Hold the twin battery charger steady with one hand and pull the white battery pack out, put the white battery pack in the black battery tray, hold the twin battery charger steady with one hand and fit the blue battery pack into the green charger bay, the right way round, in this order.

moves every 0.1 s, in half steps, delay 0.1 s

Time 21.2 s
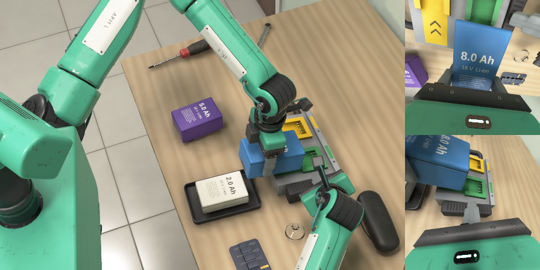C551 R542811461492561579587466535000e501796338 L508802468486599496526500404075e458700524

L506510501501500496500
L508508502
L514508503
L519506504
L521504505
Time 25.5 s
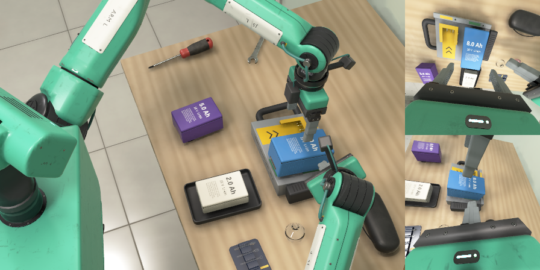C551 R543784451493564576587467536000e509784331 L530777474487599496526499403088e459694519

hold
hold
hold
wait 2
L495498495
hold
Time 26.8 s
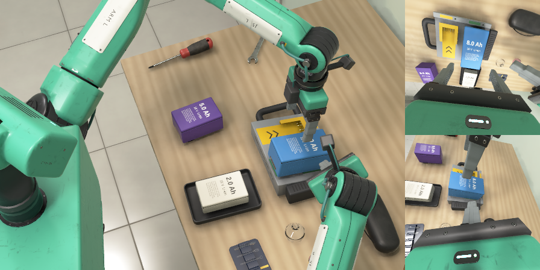C551 R543782449493565576587468536000e509783330 L530777474487599496526499403088e459694519

hold
hold
hold
hold
hold
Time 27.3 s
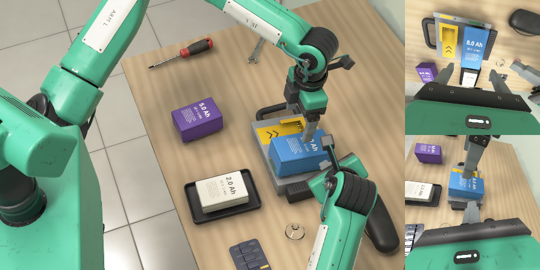C551 R543782449493565576587468536000e509783330 L530777474487599496526499403088e459694519

hold
hold
hold
hold
hold
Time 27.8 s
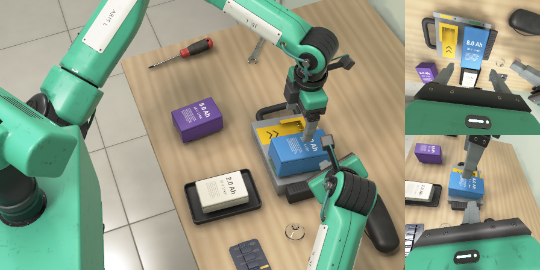C551 R543782449493565576587468536000e509783330 L530777474487599496526499403088e459694519

done
